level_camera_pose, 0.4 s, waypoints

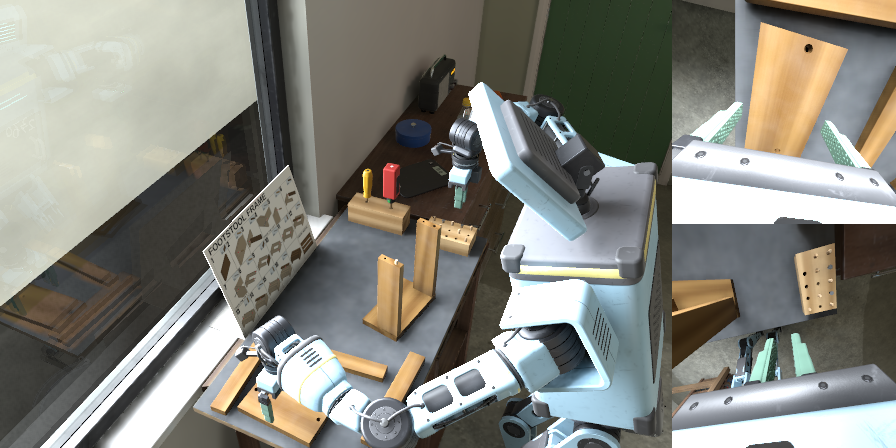R 307 986 1326, 0 100 0, 44 0 90, 22. L -163 1173 833, 0 100 0, 48 0 88, 110. Base. Camera 2078, -2 62 78, 100 4 0
R577747581500600500544500590022 L459793458500600500548500588110 B500500500

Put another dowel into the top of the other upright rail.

R587772595
